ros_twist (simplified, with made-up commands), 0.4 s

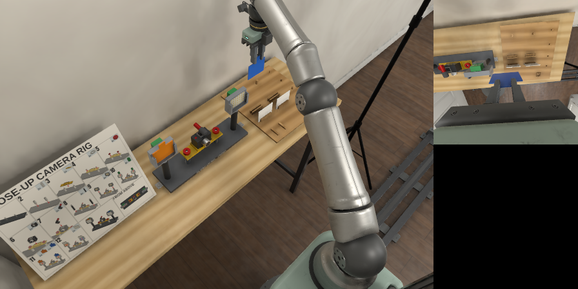R 653 -284 309, -5 0 -100, -1 -100 0, 23. Base. Camera 88 425 1060, 42 -39 -82, -67 -74 1

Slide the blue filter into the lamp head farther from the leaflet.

twist: {linear: {x: -0.036, y: 0.176, z: 0.044}, angular: {x: 0.00, y: -0.10, z: 0.03}}
gripper: {position: 0.015}
cmd_vel: {linear: {x: 0.000, y: 0.000}, angular: {z: 0.000}}
